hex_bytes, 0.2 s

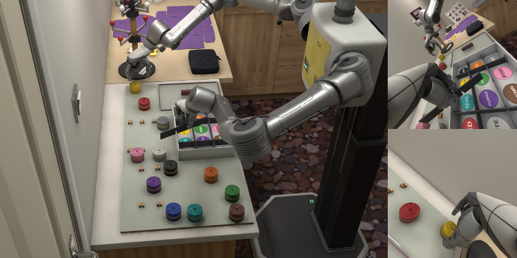R -242 1115 1780, 1 100 -2, -97 1 -25, 40, tips 12 12 134, 16 89 135, 6 47 80, -11 43 71. L -20 1107 1427, -7 100 4, 46 7 -89, 0, tips 17 -43 134, 26 -58 135, 7 -56 135, -11 -47 60. Base. Camera 1217, 0 62 78, 100 0 0

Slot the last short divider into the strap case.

73E89B8CB8067ED8EF9DA800800800800800800800800800800800800A307817FA8217FAA48FFF8008008008107F6808800800800800800800800800800
